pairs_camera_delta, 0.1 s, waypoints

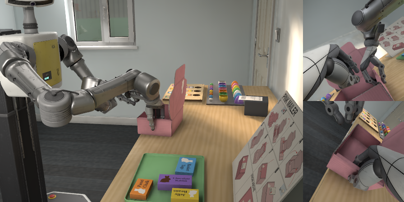R 9 111 1311, 2 97 25, 32 -24 92, 4, tips 18 44 132, 26 63 134, 7 64 133, -11 65 130. L -76 -1 1354, 72 69 -5, -61 67 42, 5, tips 17 -40 134, 25 -61 135, 7 -61 136, -11 -62 131. Base. Camera 1347, -3 -96 -28

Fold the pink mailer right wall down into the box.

R: position x=+1 y=+3 z=+0 rotation rx=-0.1 ry=+0.0 rz=+0.2 grip=-4 thumb thumb_x=-8 thumb_y=+28 thumb_z=-14 index index_x=-4 index_y=-16 index_z=-6 middle middle_x=-1 middle_y=-8 middle_z=-3 ring ring_x=+0 ring_y=-5 ring_z=-2 | L: position x=+1 y=+0 z=-1 rotation rx=+0.0 ry=+0.0 rz=+0.1 thumb thumb_x=+0 thumb_y=+1 thumb_z=+0 index index_x=+0 index_y=+0 index_z=+0 middle middle_x=+0 middle_y=+0 middle_z=-1 | base forward=+117 left=-28 turn_left=+0.0
